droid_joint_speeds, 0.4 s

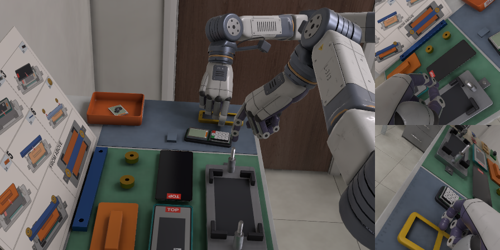R joints 53 55 -51 99 99 -75 -51, 508 -220 852, 0 0 -100, 9 100 0, 24, tips 17 20 107, 19 75 108, 6 44 71, -10 40 63, -21 39 57. L joints 96 32 -79 122 76 -99 88, 442 58 995, -19 0 -98, -98 0 19, 0, tips 33 -78 95, 29 -110 121, 5 -40 64, -10 -38 59, -22 -38 54. Torso joints 618. Camera 606 786 1497, -1 -83 -55, -100 -2 5

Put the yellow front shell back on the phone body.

[0.18, -0.10, -0.06, 0.01, -0.01, -0.06, 0.17, 0.90, 0.000, 0.000, 0.000, -0.001, -0.003, 0.000, 0.000, 0.000, -0.010, 0.000, -0.001, -0.009, -0.001, -0.001, -0.004, 0.00, 0.00, 0.00, 0.00, 0.00, 0.00, -0.01, 1.00, 0.000, 0.000, 0.000, 0.000, 0.000, 0.000, 0.000, 0.000, 0.000, 0.000, 0.000, 0.000, 0.000, 0.000, 0.000, -0.002]
